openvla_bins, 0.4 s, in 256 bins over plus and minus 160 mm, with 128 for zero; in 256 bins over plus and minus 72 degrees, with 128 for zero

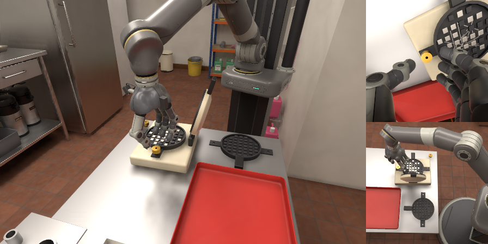R -88 45 656, 4 84 55, 63 -44 63, 44, tips 0 -35 176, 30 32 178, 0 32 178, -30 32 178. Base. Camera 497, 0 -86 -51

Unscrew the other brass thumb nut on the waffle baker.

127 148 139 127 128 129 73 128 128 128 128 128 128 128 128 128 128 128 128 128 128 128
